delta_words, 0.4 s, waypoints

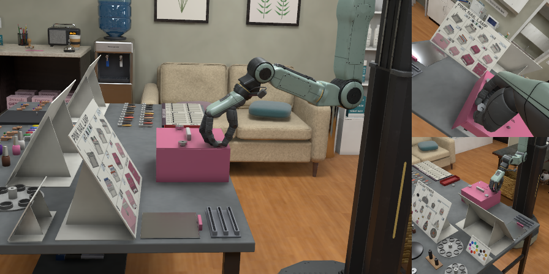R 60 442 1508, 0 100 -1, -100 0 -9, 16, tips 18 39 147, 28 70 148, 5 79 149, -16 75 145. Base. Camera 577, 1 27 96, 100 -4 0

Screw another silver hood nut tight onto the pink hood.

R left 6 down 4 away 4 tipaway 1 cw 15 close 15t505523492i499492497m500494499r500501500 B500500500
